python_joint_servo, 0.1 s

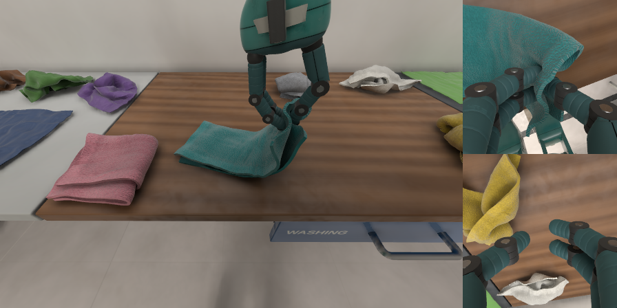R joints 66 95 -60 110 92 -72 -46, 435 -410 961, 17 1 -99, 18 98 4, 18, tips 0 -19 145, 12 17 147, -12 17 147. L joints 91 29 -78 93 -89 70 -26, 403 -80 902, -7 -25 -97, -30 -92 26, 0, tips 0 12 146, 12 -5 146, -12 -6 147. Torso joints 478. Base. Head 0 45. Camera 189 0 1034, 71 0 -71, 0 -100 0
right.servo_j([1.146, 1.663, -1.039, 1.925, 1.609, -1.263, -0.809])
right.gripper.move(0.018)
right.move_thumb(0.000, -0.019, 0.145)
right.move_index(0.012, 0.017, 0.147)
right.move_middle(-0.012, 0.017, 0.147)
left.servo_j([1.596, 0.502, -1.358, 1.624, -1.546, 1.230, -0.458])
left.gripper.move(0.000)
left.move_thumb(0.000, 0.012, 0.146)
left.move_index(0.012, -0.005, 0.146)
left.move_middle(-0.012, -0.006, 0.147)
torso.move(0.478)
base.move(0.000, 0.000, 0.000)
head.move(0.001, 0.785)

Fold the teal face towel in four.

right.move_thumb(0.000, -0.018, 0.145)
right.move_index(0.012, 0.018, 0.147)
right.move_middle(-0.012, 0.017, 0.146)
left.servo_j([1.584, 0.531, -1.343, 1.635, -1.528, 1.225, -0.483])
left.move_thumb(0.000, -0.003, 0.140)
left.move_index(0.012, 0.005, 0.142)
left.move_middle(-0.012, 0.005, 0.142)
